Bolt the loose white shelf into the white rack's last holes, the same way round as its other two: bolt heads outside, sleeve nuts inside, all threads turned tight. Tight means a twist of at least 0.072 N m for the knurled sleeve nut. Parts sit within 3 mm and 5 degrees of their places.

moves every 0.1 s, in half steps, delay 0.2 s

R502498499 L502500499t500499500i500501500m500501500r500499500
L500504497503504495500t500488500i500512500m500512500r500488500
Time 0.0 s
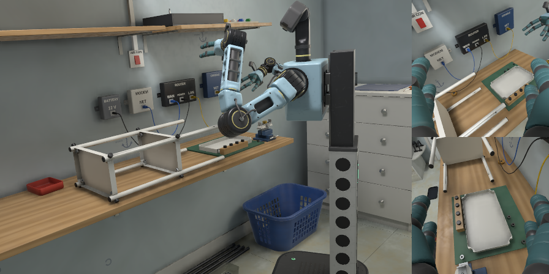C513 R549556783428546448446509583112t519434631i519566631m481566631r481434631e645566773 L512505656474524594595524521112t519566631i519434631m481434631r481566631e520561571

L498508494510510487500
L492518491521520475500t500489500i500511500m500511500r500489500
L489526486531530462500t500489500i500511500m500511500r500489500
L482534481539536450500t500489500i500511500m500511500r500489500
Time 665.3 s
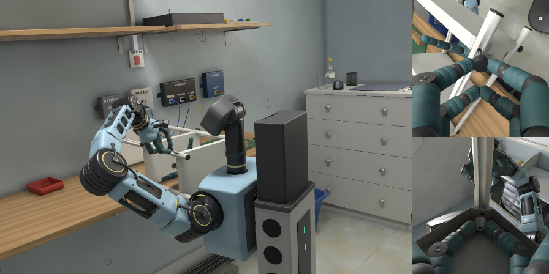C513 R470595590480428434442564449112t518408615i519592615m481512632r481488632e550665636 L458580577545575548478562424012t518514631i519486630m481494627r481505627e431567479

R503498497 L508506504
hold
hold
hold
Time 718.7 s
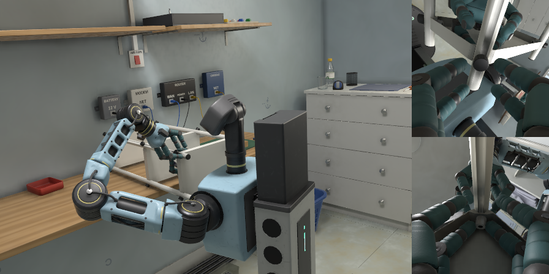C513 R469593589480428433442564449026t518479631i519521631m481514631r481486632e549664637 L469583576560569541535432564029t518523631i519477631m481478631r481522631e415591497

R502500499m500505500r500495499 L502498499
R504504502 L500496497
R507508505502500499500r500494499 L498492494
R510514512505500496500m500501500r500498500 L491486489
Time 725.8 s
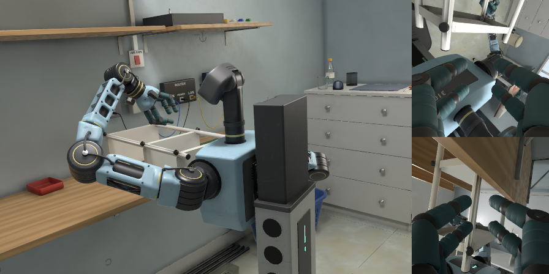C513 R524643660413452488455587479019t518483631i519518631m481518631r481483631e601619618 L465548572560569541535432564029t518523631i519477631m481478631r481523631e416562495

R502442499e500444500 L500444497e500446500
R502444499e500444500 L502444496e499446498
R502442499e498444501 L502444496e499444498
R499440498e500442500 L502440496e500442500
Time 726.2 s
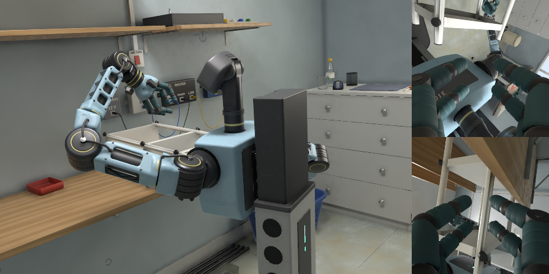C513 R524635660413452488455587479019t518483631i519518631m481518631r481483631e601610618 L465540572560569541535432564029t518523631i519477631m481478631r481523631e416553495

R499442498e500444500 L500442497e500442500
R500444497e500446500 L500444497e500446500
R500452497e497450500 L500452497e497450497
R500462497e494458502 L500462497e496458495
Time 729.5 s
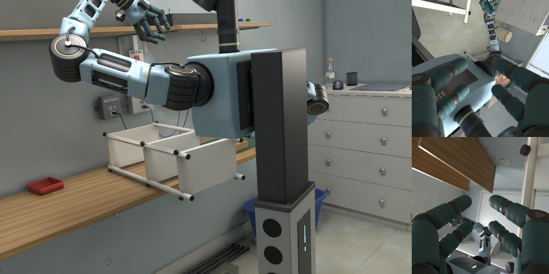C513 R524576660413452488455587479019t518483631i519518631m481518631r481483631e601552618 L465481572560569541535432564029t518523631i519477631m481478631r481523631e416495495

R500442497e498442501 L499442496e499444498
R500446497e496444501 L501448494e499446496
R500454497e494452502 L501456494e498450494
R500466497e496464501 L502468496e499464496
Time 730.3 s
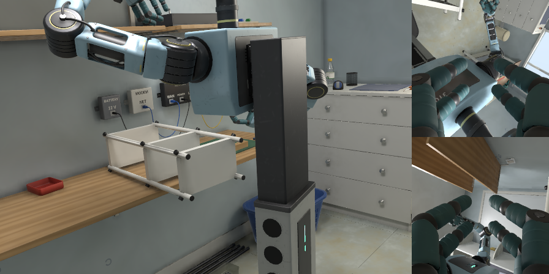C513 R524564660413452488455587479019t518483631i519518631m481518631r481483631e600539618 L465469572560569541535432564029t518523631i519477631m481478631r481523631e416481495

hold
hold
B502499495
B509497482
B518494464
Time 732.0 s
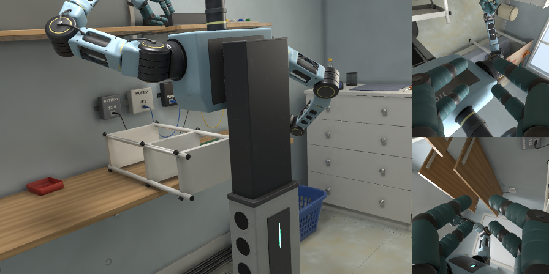C513 R547564673413452511451587492019t518483631i519518631m481518631r481483631e609539612 L467469603568569524551432552029t518523631i519477631m481478631r481523631e399481541

hold
hold
hold
hold
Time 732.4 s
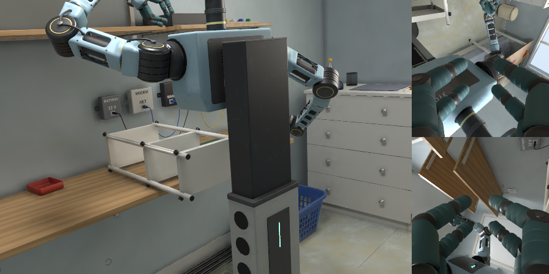C513 R547564673413452511451587492019t518483631i519518631m481518631r481483631e609538613 L467469604568569524551432552029t518523631i519477631m481478631r481523631e399481541

hold
R499500498500498500500t500499500i500501500m500501500r500499500 L497504500t500501500i500499500m500498500r500501500
R487504497502490493500t500490500i500510500m500509500r500490500 L490520503t500504500i500496500m500495500r500505500
R471510496504480486500 L476544509499502498500
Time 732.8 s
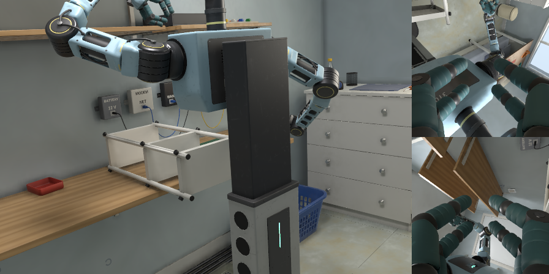C513 R547564673413452510451587491020t518482631i519518631m481518631r481482631e609539613 L467469604568569524551432552030t518523631i519477631m481477631r481523631e399481541

R449516495507464476500 L458580521
R431522495509452467500i500503500 L443610531499502496500i500498500
R422524494511444457500r500499500 L437632536499502496500
R421524492515440452500m500501500 L434642536502500496500
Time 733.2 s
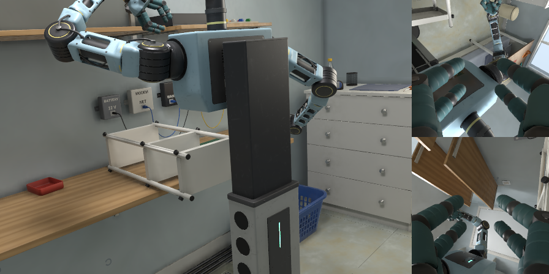C513 R539567673407463492464592486038t518473631i519527631m481526631r481473631e608538620 L461481608570568523550431552037t518527631i519473631m481473631r481527631e397488540

R426522491517442448500 L437646534
R430520490521444447500 L440648531504498499500e488570463
R431518489524448444500 L440648531504496499500
R433516488526452443500 L441648533506494501500
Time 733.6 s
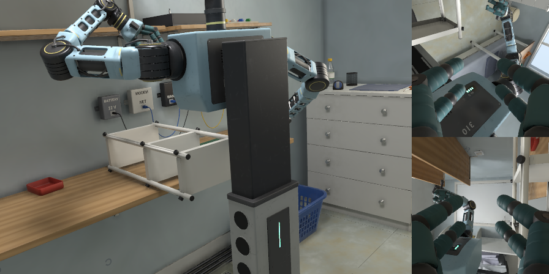C513 R527571671408490461494599488038t518473631i519527631m481527631r481473631e604532635 L451503614571566524549430552037t518527631i519473631m481473631r481527631e394500536

R433514485529456440500 L437646536504492505500
R435512484533460439500 L434644539505492509500
R436510482537464438500 L427638544503492513500
R437510480541468440500 L423632551501494517500
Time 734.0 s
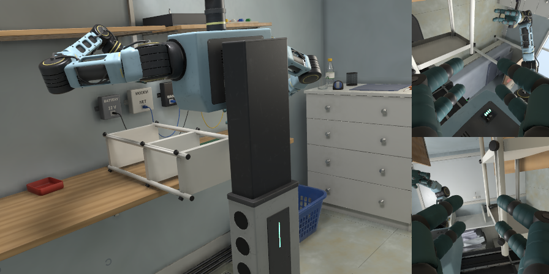C513 R516575668423523441526596504038t518473631i519527631m481527631r481473631e600526646 L441526620569567528548429552037t518527631i519473631m481473631r481527631e394510532

R437508477546474442500 L418626557498496523500
R436508475550478444500 L413620564495498525500
R434508474553484448500 L411616568494496528500
R434510474557488453500 L411614571494496531500
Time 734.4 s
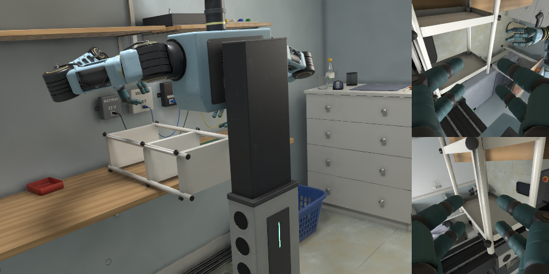C513 R508577665442554439549583527038t518473631i519527631m481527631r481473631e595523651 L430543628563573528553434553037t518527631i519473631m481473631r481527631e395515537

R435512471559492459500 L413614571495494532500
R439512470560496463500 L416614571497494534500
R447508473554500471500 L418616570497492534500
R459504479545502479500 L421612567499490534500
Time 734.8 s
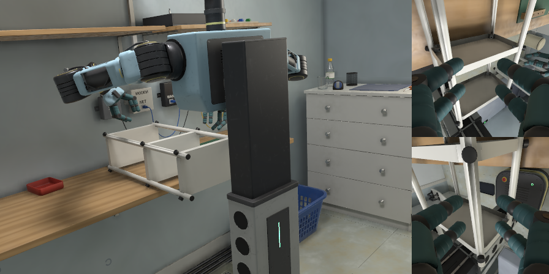C513 R499580662463582457564557552038t518473631i519527631m481527631r481473631e589527655 L417562640551582527561444556037t518527631i519473631m481473631r481527631e399518549

R476500486528502487500 L435594556501490530500
L450572543502492524500
R496498495 L469542525501494517500
L485520513
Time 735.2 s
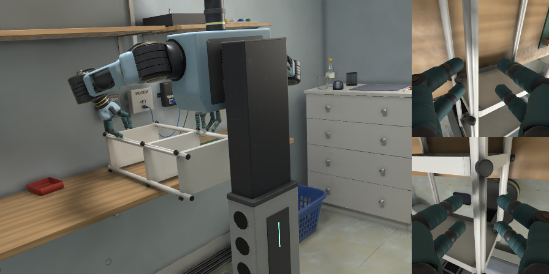C513 R494581660471592474569539561038t518473631i519527631m481527631r481473631e584530656 L405578649537589528567454558037t518527631i519473631m481473631r481527631e405521560

hold
hold
hold
hold
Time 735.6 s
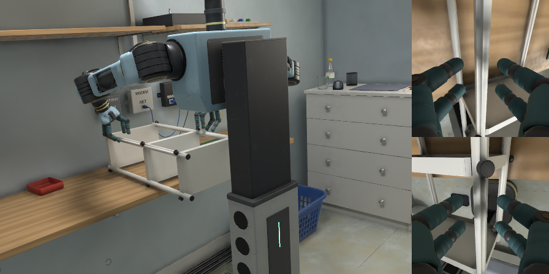C513 R493581660471592474569539561038t518473631i519527631m481527631r481473631e584531656 L403581651533590528568457560037t518527631i519473631m481473631r481527631e407521562

hold
hold
hold
R502500496
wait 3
R496514493 L506512501
R491528489 L512526505
R489542486 L516540510
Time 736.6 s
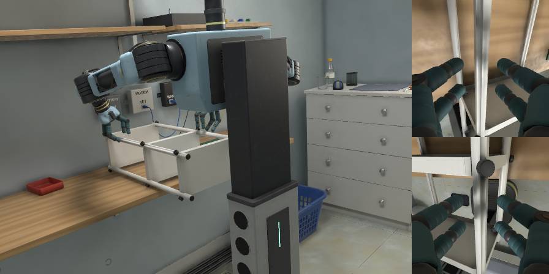C513 R494581660471592474569539561038t518473631i519527631m481527631r481473631e584531656 L403581651533590529568457560037t518527631i519473631m481473631r481527631e407521562

R487546485 L517544512
R486548483 L519546513
R486546483 L519544510
R490534488 L514534507
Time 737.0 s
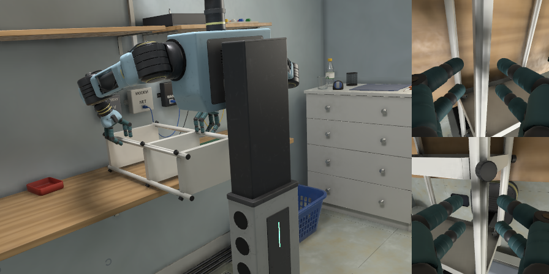C513 R492587658471592474569539561038t518473631i519527631m481527631r481473631e582534656 L405587653533590528568457560037t518527631i519473631m481473631r481527631e410524566

R495518491
hold
hold
L502498496
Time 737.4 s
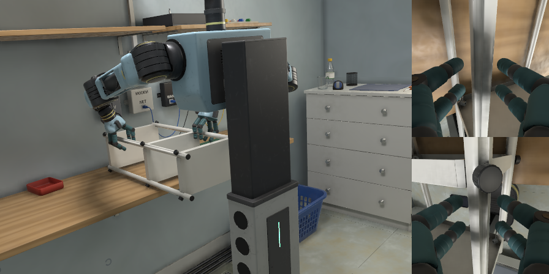C513 R490592656471592474569539561038t518473631i519527631m481527631r481473631e581537655 L407592655533590529568457560037t518527631i519473631m481473631r481527631e413525568

hold
L502498496
hold
Rt500506500i500495500m500495500r500505500 Lt500495500i500505500m500505500r500495500
hold
Rt500506500i500495500m500495500 Lt500495500i500505500m500505500
Rt500506500i500495500m500495500r500505500 Lt500495500i500505500m500505500r500495500
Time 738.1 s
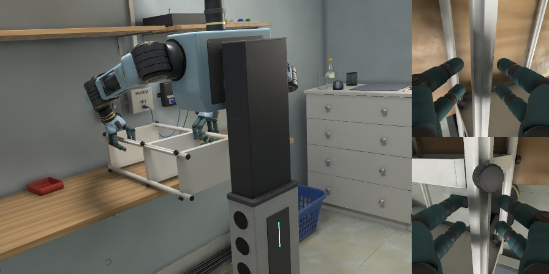C513 R490592656471592474569539561031t518477631i519524631m481524631r481476631e581537655 L407592655533590529568457560031t518523631i519476631m481476631r481525631e413526568

Rt500506500i500495500m500495500r500504500 Lt500495500i500505500m500505500r500495500
Rt500506500i500495500m500495500r500504500 Lt500495500i500505500m500505500
Rt500506500i500495500m500495500r500504500 Lt500495500i500505500m500505500r500495500
Rt500506500i500495500m500495500r500504500 Lt500495500i500505500m500505500r500495500
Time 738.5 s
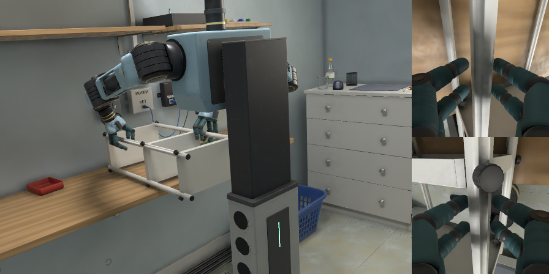C513 R490592656471592474569539561020t518483631i519519631m481519631r481480631e581537655 L407592655533590529568457560021t518518631i519481631m481480631r481520631e413526568

Rt500506500i500495500m500495500r500504500 Lt500495500i500505500m500505500
Rt500506500i500495500m500495500r500504500 Lt500495500i500505500m500505500r500495500
Rt500506500i500495500m500495500r500504500 Lt500495500i500505500m500505500r500495500
Rt500505500i500495500m500495500r500504500 Lt500495500i500505500m500505500
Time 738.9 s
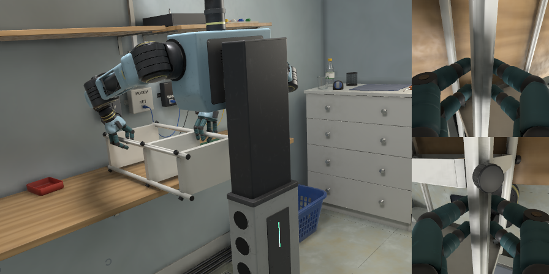C513 R490592656471592474569539561007t518490631i519514631m481514631r481484631e581537655 L407592655533590529568457560010t518512631i519486631m481486631r481515631e413526568

Ri500495500m500495500r500504500 Lt500495500i500505500m500505500r500495500
Ri500495500m500495500r500504500 Lt500496500i500505500m500505500r500495500
Ri500495500m500495500r500504500 Lt500497500i500505500m500505500
Rt500505497i500493497m500494497r500505498 Lt500500499r500495500
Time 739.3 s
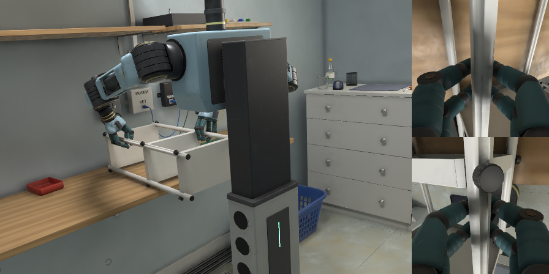C513 R490592656471592474569539561000t518495632i519509631m481508631r481489631e581537655 L407592655533590529568457560000t518507631i519492631m481492631r481510631e413526568

Ri500494497 Lt500495497i500507496m500506497r500494497
Rt500507498i500494497m500496498 Lt500494498i500506497r500495498
Rt500517491i500478487m500480488r500520489 Lt500489496i500513493m500513493r500488494
Rt500527482i500463472m500466474r500534475 Lt500478488i500530480m500529480r500471481
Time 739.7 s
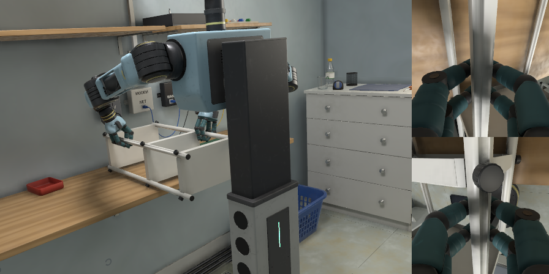C513 R490592656471592474569539561000t518495631i519507631m481505630r481492630e581537655 L407592655533590529568457560000t518506631i519494631m481494631r481507631e413526568

Rt500532475i500457460m500460463r500540465 Lt500469477i500542463m500540464r500459464
Rt500531476i500457461r500539466 Lt500469476i500543461m500541462r500459462
R502496496t500530477 L501496494i500542461r500460463
R503492495 L502492493t500470478
